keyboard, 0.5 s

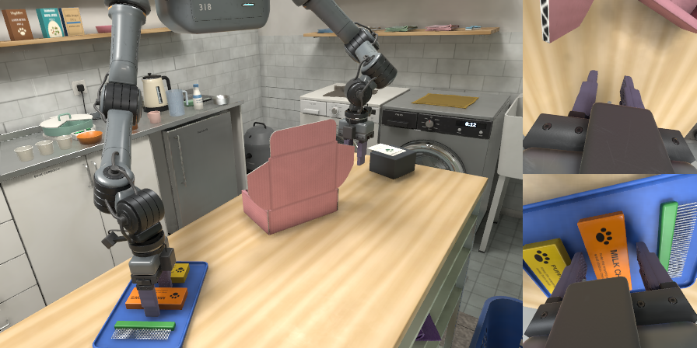R -249 540 614, 0 100 0, -8 0 -100, 72. L 264 434 1068, 0 100 0, -69 0 72, 35. Base. Camera 559, -2 40 92, 100 6 0

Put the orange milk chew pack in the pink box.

R> x6
